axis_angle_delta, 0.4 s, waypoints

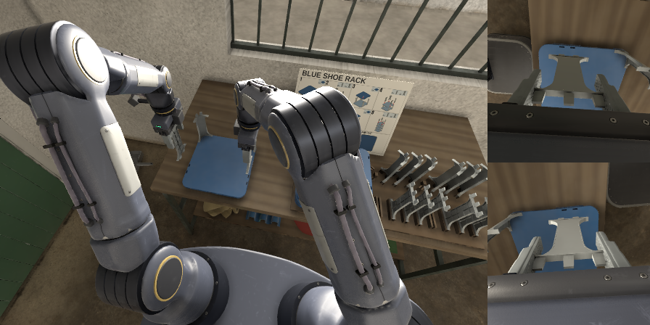R 484 99 220, -1 0 -100, -100 0 1, 74. L 482 351 223, 0 0 -100, 100 0 0, 74. Base. Camera 42 18 834, 53 12 -84, 22 -98 0

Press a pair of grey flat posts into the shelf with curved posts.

right position: -0.4 0.1 -7.4; rotation: 0.48 -0.48 0.74 0.4; gripper: 6.4
left position: -0.5 -0.5 -7.4; rotation: 0.81 0.59 -0.03 0.4; gripper: 6.4
base: 0.0 0.0 0.0
